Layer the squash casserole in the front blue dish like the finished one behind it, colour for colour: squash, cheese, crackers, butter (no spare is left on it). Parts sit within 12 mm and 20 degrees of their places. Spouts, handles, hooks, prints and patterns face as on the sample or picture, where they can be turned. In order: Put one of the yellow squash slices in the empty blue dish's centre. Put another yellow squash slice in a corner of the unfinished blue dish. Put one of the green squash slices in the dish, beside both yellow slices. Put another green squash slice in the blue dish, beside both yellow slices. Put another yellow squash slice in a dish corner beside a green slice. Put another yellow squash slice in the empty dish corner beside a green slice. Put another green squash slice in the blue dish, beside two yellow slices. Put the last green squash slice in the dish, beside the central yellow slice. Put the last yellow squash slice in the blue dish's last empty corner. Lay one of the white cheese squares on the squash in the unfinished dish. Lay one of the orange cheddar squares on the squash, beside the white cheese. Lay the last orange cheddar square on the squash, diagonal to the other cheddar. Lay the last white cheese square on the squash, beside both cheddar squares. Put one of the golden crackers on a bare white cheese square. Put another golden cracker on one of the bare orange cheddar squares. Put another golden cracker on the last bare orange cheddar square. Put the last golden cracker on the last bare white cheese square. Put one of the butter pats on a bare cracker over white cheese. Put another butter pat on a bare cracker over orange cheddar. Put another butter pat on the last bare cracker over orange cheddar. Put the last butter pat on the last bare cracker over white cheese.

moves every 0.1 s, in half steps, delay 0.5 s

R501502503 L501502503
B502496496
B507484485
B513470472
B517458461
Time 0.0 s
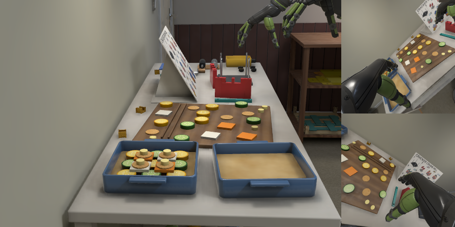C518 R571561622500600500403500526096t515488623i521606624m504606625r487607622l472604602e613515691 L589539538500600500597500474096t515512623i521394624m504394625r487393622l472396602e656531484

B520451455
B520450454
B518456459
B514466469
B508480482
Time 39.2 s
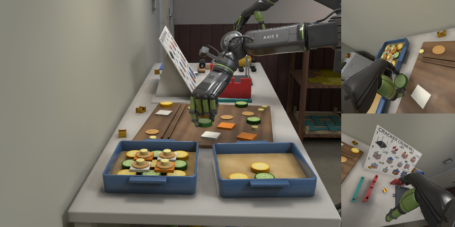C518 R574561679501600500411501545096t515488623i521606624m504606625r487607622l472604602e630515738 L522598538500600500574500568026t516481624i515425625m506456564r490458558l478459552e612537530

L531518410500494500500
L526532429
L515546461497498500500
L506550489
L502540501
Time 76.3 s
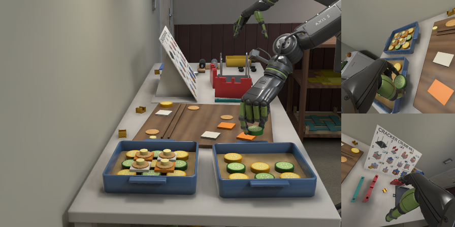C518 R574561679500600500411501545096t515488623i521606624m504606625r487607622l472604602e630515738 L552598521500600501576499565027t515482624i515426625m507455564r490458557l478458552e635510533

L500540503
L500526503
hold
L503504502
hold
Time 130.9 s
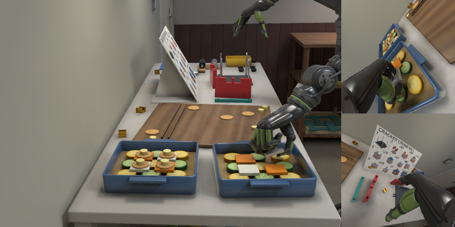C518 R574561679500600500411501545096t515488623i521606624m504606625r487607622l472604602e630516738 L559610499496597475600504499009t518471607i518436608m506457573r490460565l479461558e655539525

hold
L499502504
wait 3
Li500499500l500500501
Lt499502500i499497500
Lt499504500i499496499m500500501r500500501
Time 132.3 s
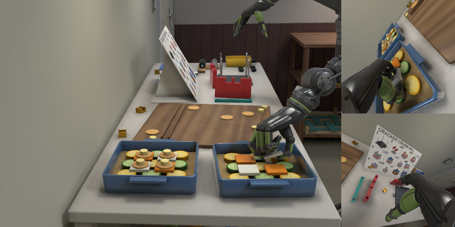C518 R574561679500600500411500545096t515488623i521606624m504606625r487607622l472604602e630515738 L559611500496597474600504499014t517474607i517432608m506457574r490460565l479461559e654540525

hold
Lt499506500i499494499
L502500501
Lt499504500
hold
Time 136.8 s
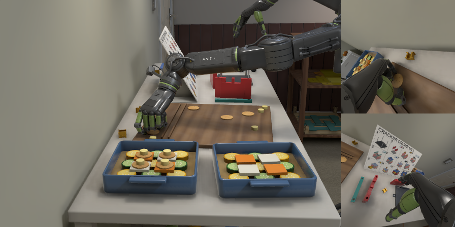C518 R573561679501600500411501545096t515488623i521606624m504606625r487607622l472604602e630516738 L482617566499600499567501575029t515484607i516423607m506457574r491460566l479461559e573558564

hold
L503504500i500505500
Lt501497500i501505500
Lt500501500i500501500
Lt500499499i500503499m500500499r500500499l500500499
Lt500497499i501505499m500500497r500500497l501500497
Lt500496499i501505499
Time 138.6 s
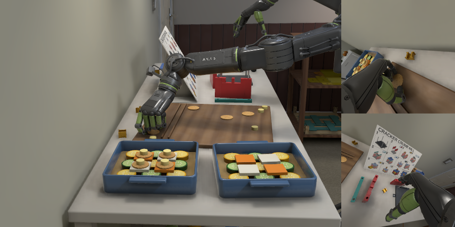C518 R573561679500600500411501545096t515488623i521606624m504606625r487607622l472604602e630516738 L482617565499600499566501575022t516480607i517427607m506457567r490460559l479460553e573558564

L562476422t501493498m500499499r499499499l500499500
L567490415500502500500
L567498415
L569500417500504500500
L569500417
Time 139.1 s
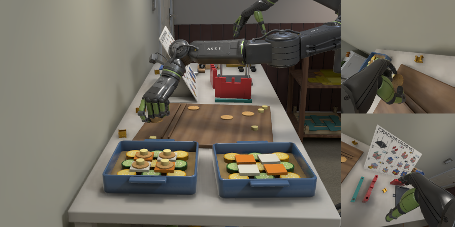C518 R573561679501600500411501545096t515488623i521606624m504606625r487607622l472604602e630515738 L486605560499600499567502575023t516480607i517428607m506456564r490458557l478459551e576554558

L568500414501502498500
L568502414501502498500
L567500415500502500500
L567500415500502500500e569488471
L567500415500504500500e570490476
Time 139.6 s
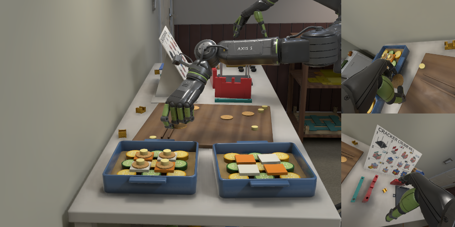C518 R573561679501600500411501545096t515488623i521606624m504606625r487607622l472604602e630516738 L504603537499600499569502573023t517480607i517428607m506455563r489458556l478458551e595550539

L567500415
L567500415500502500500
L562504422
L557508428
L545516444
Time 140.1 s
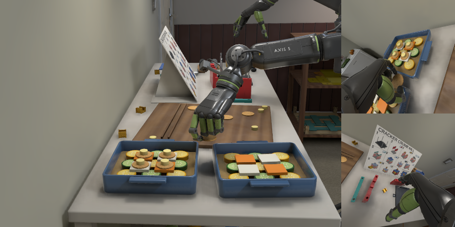C518 R574561679500600500411501545096t515488623i521606624m504606625r487607622l472604602e630515738 L523603513499600499570501571023t517480607i517428607m506455563r489458556l478458551e615544528

L530526462
L516532482
L508528493
L502518501
hold
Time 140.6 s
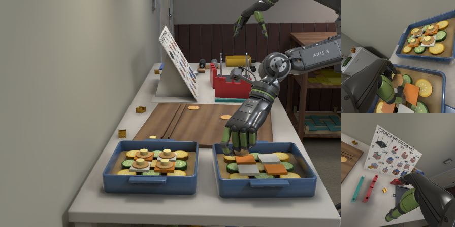C518 R574561679500600500411501545096t515488623i521606624m504606625r487607622l472604602e630515738 L540604491499600500571501570023t517480607i517428607m506455563r489458556l478458551e630541525

hold
hold
Lt500497499i501504499
L502498501t500499500i500501500
L502496501t500502500i500498500
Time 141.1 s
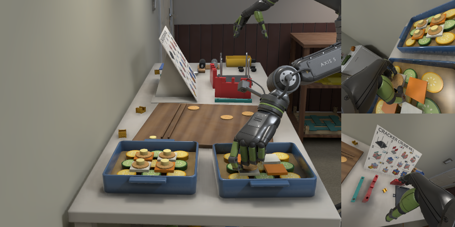C518 R574561679500600500411501545096t515488623i521606624m504606625r487607622l472604602e630515738 L543611487499600500571501570023t517480607i517428607m506455563r489458556l478458551e631541524

L502494501t498504500i499495500
L502486504t499504500m500501502r500501501l500501501
L501476511m500501505r500501504l500500503
L501468534m500502507l500501504
L503468561m500501507r500501507e521492499
L502480588500504500500m500500506l501502504e521496499
L500492602500506500500r500501505e513494500
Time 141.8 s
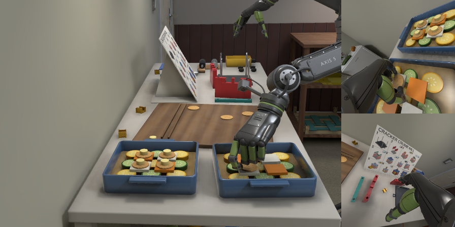C518 R574561679500600500411501545096t515488623i521606624m504606625r487607622l472604602e630515738 L543610487499600499571501570026t516481607i517426608m506455563r489458556l478458551e631541524

L501498608500510500500l501501503e507494501
L503500609501512498500m500500501e503498500
L503502609501514498500l501500502e498502499
L501502608500516500500
L501502611500518500500
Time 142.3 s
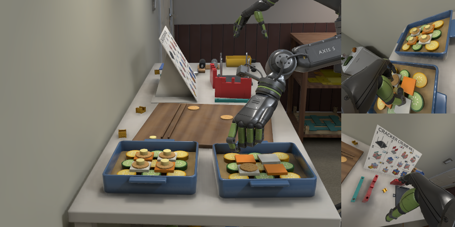C518 R574561679500600500411501545096t515488623i521606624m504606625r487607622l472604602e630515738 L543603500499600499572501569029t516484607i516423608m506457572r490460564l478460556e636539524

L503502609501518498500
L503502609501516498500
L502502607501516498500
L501500608500516500500
L503500609500516500500
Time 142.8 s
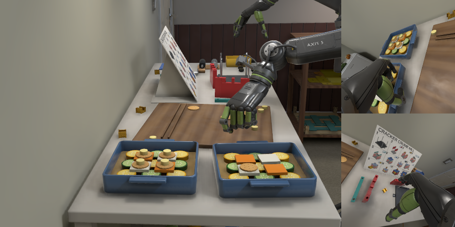C518 R574561679500600500411501545096t515488623i521606624m504606625r487607622l472604602e630515738 L543602532499600499581502559029t516484607i516423608m506457574r490460566l479461560e634539524

L501502608500516500500
L502504607501516498500
L502506604501516498500
L503510597500516500500
L503516579502514501500
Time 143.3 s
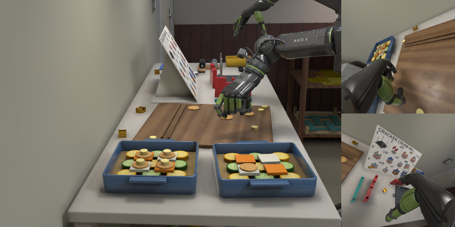C518 R574561679500600500411501545096t515488623i521606624m504606625r487607622l472604602e630515738 L543602559499600499588502547029t516484607i516423608m506457574r490460566l479461560e625540526

L503522561502510501500
L501524537
L502522517500502500500
hold
L502504501
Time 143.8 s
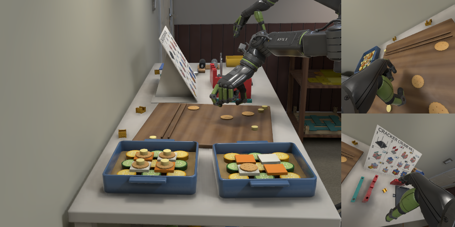C518 R574561679500600500411501545096t515488623i521606624m504606625r487607622l472604602e630515738 L543604588499600499594501533029t516484607i516423608m506457574r490460566l479461560e607546531

hold
hold
hold
hold
L503500500
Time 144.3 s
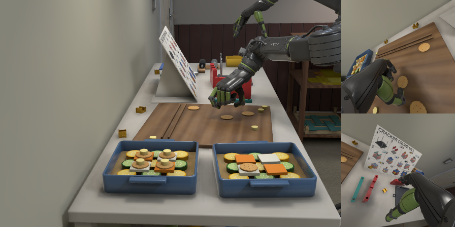C518 R573561679500600500411501545096t515488623i521606624m504606625r487607622l472604602e630515738 L543609597499600500596501529029t516484607i516423608m506457574r490460566l479461560e600549535

hold
L504502501
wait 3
L500512500
L500524500
L502534501
L502536501
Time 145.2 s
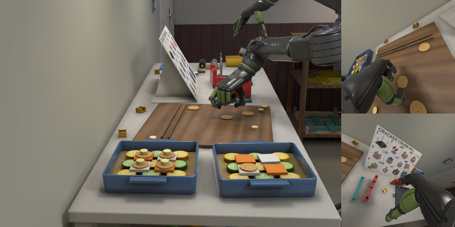C518 R574561679500600500411501545096t515488623i521606624m504606625r487607622l472604602e630515738 L543609597499600500596501529029t516484607i516423608m506457574r490460566l479461560e600548535

L503530502
L503518502
L502508501
hold
hold
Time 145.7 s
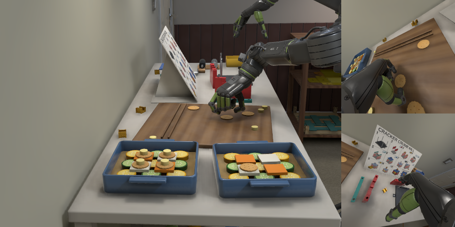C518 R574561679500600500411501545096t515488623i521606624m504606625r487607622l472604602e630515738 L543614596499600500596501529029t516484607i516423608m506457574r490460566l479461560e599549536

Lt501495500i500505500
hold
Li501505500
Lt501497500i501505500
Lt500501500i500501500
Lt500499499i500503499m500500499r500500498l500500499
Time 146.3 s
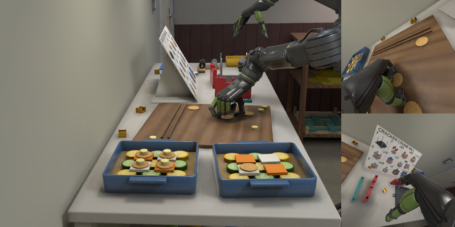C518 R574561679500600500411501545096t515488623i521606624m504606625r487607622l472604602e630515738 L543617597499600500596501528029t516484607i516423608m506457574r490460566l479461560e598550536

Lt500498499m500500497r500500497l500500497
Lt500496499i500504499
Lm500500497r500500497l501500497
Lm500500497r500500497
Lt500496499i501505499m500500497l500499498
L503502500t500495499i501506499m500500497r500499497l500499498
L503490500
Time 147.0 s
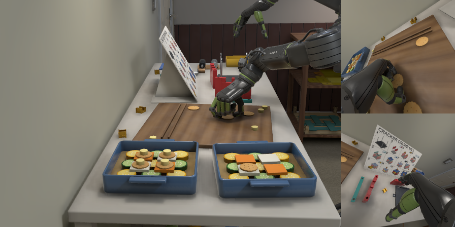C518 R574561679500600500411501545096t515488623i521606624m504606625r487607622l472604602e630515738 L542617597498600500596502528023t516480606i517428607m506457573r490460565l479461558e598550536

L503474500m500500497r500499497l500499498
L503452490t501493499i501507498m500500497l500499498
L506438474500496500500
L510446442500492500500i501507498m500499498r500499498l500499498
L514466412500490500500
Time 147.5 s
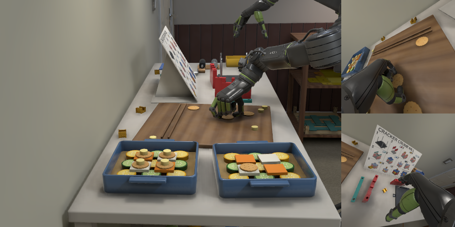C518 R574561679500600500411501545096t515488623i521606624m504606625r487607622l472604602e630515738 L542617597498600500596502528022t516479606i517428607m506457568r490460561l479460555e598550536

L516484396500486500500
L516496393500484500500t500493498m500499499r500498499e587472474
L515500394500484500500e581478482
L515500394500484500500e577478487
L516502393500484500500
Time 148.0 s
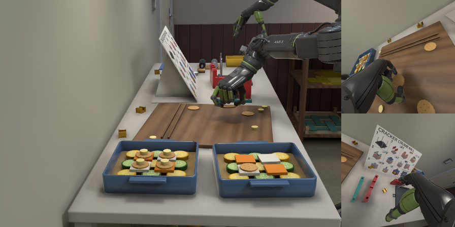C518 R573561679501600500411501545096t515488623i521606624m504606625r487607622l472604602e630515738 L544604587499600500595501532022t517480607i517428608m506456564r490459557l478458551e611543530

L516502393497484500500
L515500394497484500500
L516500396500484500500
L516502396500484500500e540492501
L515500394499484502500e532496502
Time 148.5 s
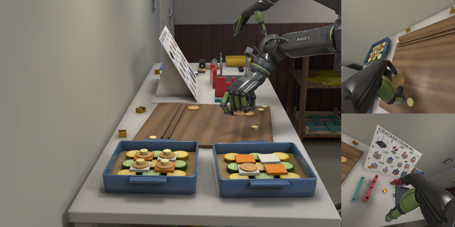C518 R574561679500600500411501545096t515488623i521606624m504606625r487607622l472604602e630515738 L548603560499600500590501545023t517480607i517428608m506455562r490457556l478458551e629537525

L515500394499484502500e522498502
L516500393500484500500
L515500394500486500500
L515502397497488500500
L513506406497490500500
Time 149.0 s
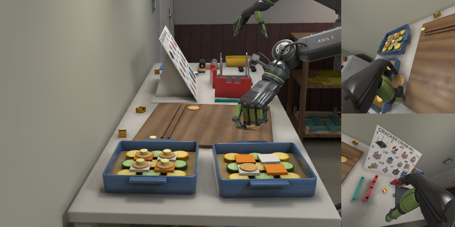C518 R574561679500600500411501545096t515488623i521606624m504606625r487607622l472604602e630515738 L552603531499600500582501558023t517480607i517428608m506455562r490457556l478458551e643533525

L512510417
L509522441
L505530465
L503530487
L501522498
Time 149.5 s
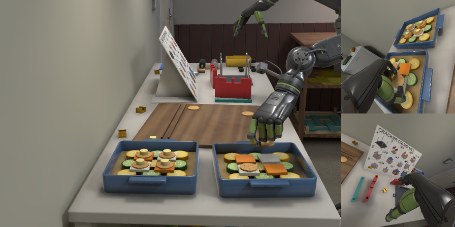C518 R574561679500600500411501545096t515488623i521606624m504606625r487607622l472604602e630515738 L557603498499600499572501569023t517480607i517428608m506455562r490457556l478458551e647532525

L500512503
hold
hold
hold
hold
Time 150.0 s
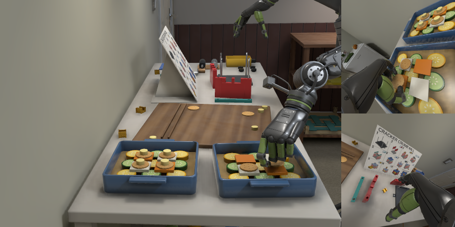C518 R574561679500600500411501545096t515488623i521606624m504606625r487607622l472604602e630515738 L558610486499600499572501570023t517480607i517428608m506455562r490457556l478458551e644534525

hold
L500502503
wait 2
L502500501t500495498i501505498
L502498501t500498499i500502499
Lt500501500i500499500
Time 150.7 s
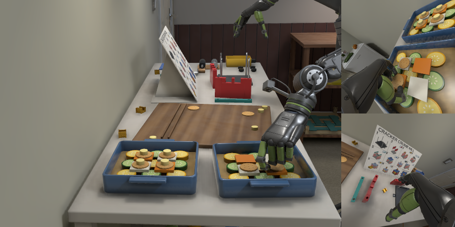C518 R574561679500600500411500545096t515488623i521606624m504606625r487607622l472604602e630515738 L558611487499600499572501570023t517480607i517428608m506455562r490457556l478458551e644535525

L500494503t499504500i499497500
L502484504t498505501i500495500e507500501
L503476510t500503500m500501504r500502504l500501503e512496502
L502470532t500501500m500502507r500501503e516490502
L503470554i499499500m500502507r500502507l501502506
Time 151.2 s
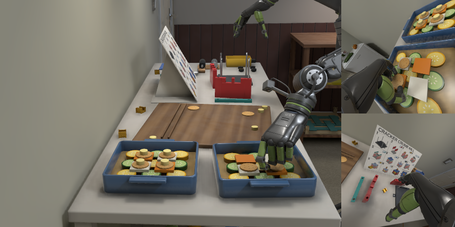C518 R574561679500600500411501545096t515488623i521606624m504606625r487607622l472604602e630515738 L558610487499600499572501570023t517479607i517428608m506455562r490457556l478458551e644534525

L503480567500502500500m500500506r500501504l501501503
L504492572500508500500m500500505r500500504l500500503
L503498574502514501500r500500502l500500502
L503500574503520500500r500500502
L503500574501526498500r500500502
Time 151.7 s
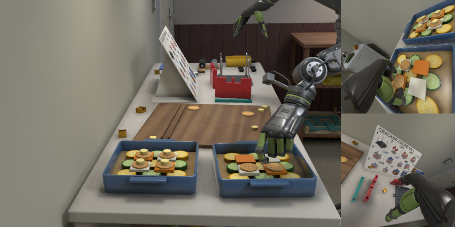C518 R574561679500600500411500545096t515488623i521606624m504606625r487607622l472604602e630515738 L558605490499600499572501570029t516484607i517423608m506456566r490458559l478459553e647533525

L504502575500532500500r500500502l500500501
L506502573500534500500r500501501e516500502
L504502572500536500500
L503500574502538501500l501501501
L504500572502538501500
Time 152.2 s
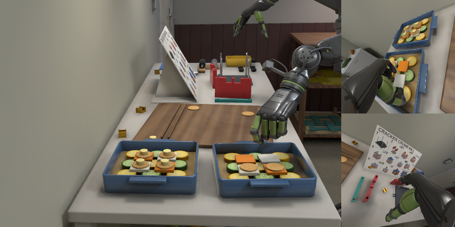C518 R574561679500600500411501545096t515488623i521606624m504606625r487607622l472604602e630515738 L559602509499600499578501562029t516484607i516423608m506457574r490459564l478460558e651530526

L504500572500536500500
L504502572500536500500
L504502575501538498500e493496499
L504500575500538500500e488500498
L503500574502536501500e486500499
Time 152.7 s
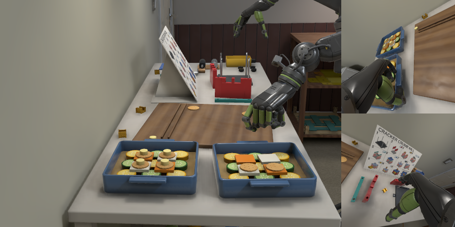C518 R574561679500600500411501545096t515488623i521606624m504606625r487607622l472604602e630515738 L559602529499600499594502534029t516484607i516423608m506457574r490460566l478460559e654529527

L504502572502536501500e480498499
L504502572500536500500e476498499
L503500574500538500500e472504496
L504502575501538498500e471508495
L504502575500536500500e468510495
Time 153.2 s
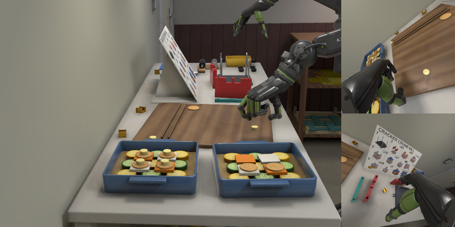C518 R574561679500600500411500545096t515488623i521606624m504606625r487607622l472604602e630515738 L560602551498600500600502495029t516484607i516423608m506457574r490460566l479461560e652527527

L504502572500536500500
L504500572502538501500
L504502572502536501500
L504504575500534500500
L504506575500532500500
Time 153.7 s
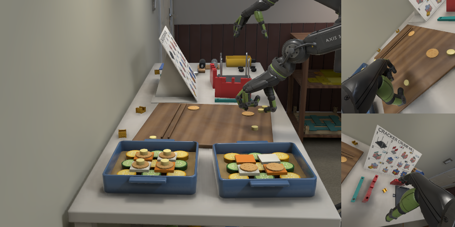C518 R574561679500600500411500545096t515488623i521606624m504606625r487607622l472604602e630515738 L561602569499600500593501464029t516484607i516423608m506457574r490460566l479461560e646528526

L505510571500526500500
L503516564501520498500
L502520555500514500500
L504524537500508500500
L505522519
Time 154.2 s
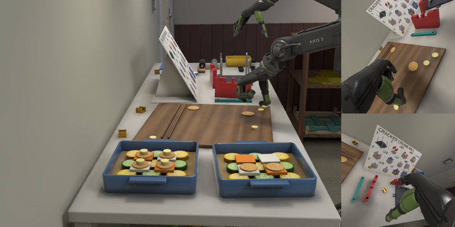C518 R574561679500600500411500545096t515488623i521606624m504606625r487607622l472604602e630515738 L561603591499600500573501432029t516484607i516423608m506457574r490460566l479461560e631533526

L502514507
hold
hold
L502500501
L502502501
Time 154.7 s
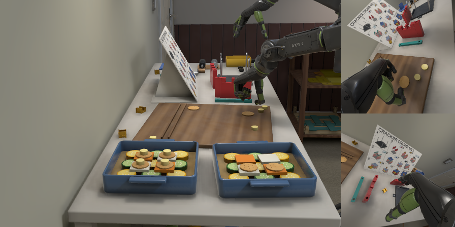C518 R574561679500600500411501545096t515488623i521606624m504606625r487607622l472604602e630515738 L562607604499600501562501422029t516484607i516423608m506457574r490460566l479461560e620537527

L500512500
L501524498
L501534498
L502538501
L502532501
L502520501
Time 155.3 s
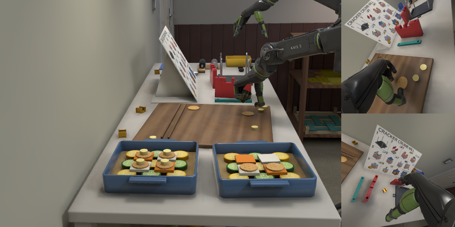C518 R574561679500600500411501545096t515488623i521606624m504606625r487607622l472604602e630515738 L562610605499600501562501422029t516484607i516423608m506457574r490460566l479461560e619538527

hold
L502506501
hold
hold
Lt501494500i501505500
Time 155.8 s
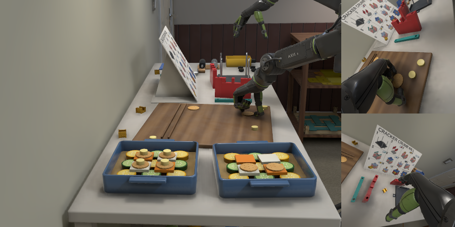C518 R574561679500600500411501545096t515488623i521606624m504606625r487607622l472604602e630515738 L562617604499600501562501422029t516484607i516423608m506457574r490460566l479461560e616539528

L502504501
Li501505500
Li501505500
Lt500501499i500502499
Lt500498499i500504499m500500498r500500498l500499498
Li500503499m500500497r500500497l500500497
Lt500496499i500503499m500500497r500500497
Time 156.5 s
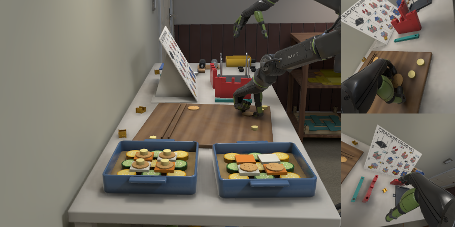C518 R574561679500600500411501545096t515488623i521606624m504606625r487607622l472604602e630515738 L562617605499600501562501422022t516479607i517427608m506457574r490460566l479461560e616539528

Li501504499m500500497r500500497l500500498
Lt501496499i501505499m500500497r500500497l501499498
Lt501495499i501506498m500500497r500500497l501499498
L502496501t501494499i501507498m500500497r500500497l501499498
L502482501
L500464497t500493498m500500497r500499498l500500498
L499450492500498500500
